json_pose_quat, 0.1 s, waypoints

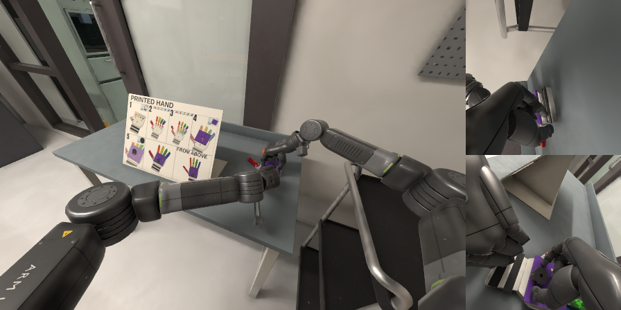R 561 -301 36, -1 0 -100, 65 76 -1, 22, tips 14 21 124, 16 73 125, 7 43 68, -10 40 60, -22 41 54. L 509 -238 24, 72 -1 -69, 0 100 -1, 5, tips 15 -32 125, 15 -61 126, 6 -44 74, -10 -40 66, -21 -40 60. Base. Head -14 32. Camera 141 -24 472, 76 -20 -62, -24 -97 3
{"right": {"position": [0.561, -0.301, 0.036], "rotation": [0.002, -0.344, -0.939, 0.003], "gripper": 0.022, "thumb": [0.014, 0.021, 0.124], "index": [0.016, 0.073, 0.125], "middle": [0.007, 0.043, 0.068], "ring": [-0.010, 0.040, 0.060], "little": [-0.022, 0.041, 0.054]}, "left": {"position": [0.509, -0.238, 0.024], "rotation": [0.393, 0.000, 0.920, -0.005], "gripper": 0.005, "thumb": [0.015, -0.032, 0.125], "index": [0.015, -0.061, 0.126], "middle": [0.006, -0.044, 0.074], "ring": [-0.010, -0.040, 0.066], "little": [-0.021, -0.040, 0.060]}, "base": [0.000, 0.000, 0.000], "head": [-0.240, 0.551]}

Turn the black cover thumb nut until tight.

{"right": {"position": [0.562, -0.302, 0.035], "rotation": [0.001, -0.225, -0.974, 0.002], "gripper": 0.023, "thumb": [0.015, 0.021, 0.124], "index": [0.015, 0.074, 0.125], "middle": [0.006, 0.043, 0.072], "ring": [-0.010, 0.040, 0.062], "little": [-0.021, 0.039, 0.058]}, "left": {"position": [0.510, -0.237, 0.020], "rotation": [0.387, 0.000, 0.922, -0.001], "thumb": [0.016, -0.032, 0.125], "index": [0.015, -0.063, 0.126], "middle": [0.006, -0.043, 0.074], "ring": [-0.009, -0.040, 0.066], "little": [-0.022, -0.040, 0.060]}, "base": [0.000, 0.000, -0.001], "head": [-0.234, 0.547]}
